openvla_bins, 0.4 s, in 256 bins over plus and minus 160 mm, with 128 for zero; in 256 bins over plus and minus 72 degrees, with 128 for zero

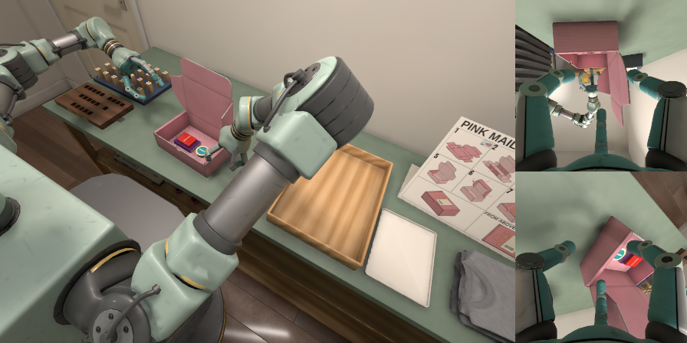R -107 -55 762, -42 34 84, -75 -66 -10, 84, tips 0 -50 146, 44 25 147, -43 25 147. L -368 -299 833, 70 69 17, 24 -47 85, 85, tips 0 50 147, 44 -26 147, -44 -25 147. Base. Camera 680, 7 -59 -80

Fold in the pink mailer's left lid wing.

128 139 142 128 128 129 153 128 128 128 128 128 128 128 128 128 156 140 131 134 151 130 153 128 128 128 128 128 128 128 128 128 128 128 128
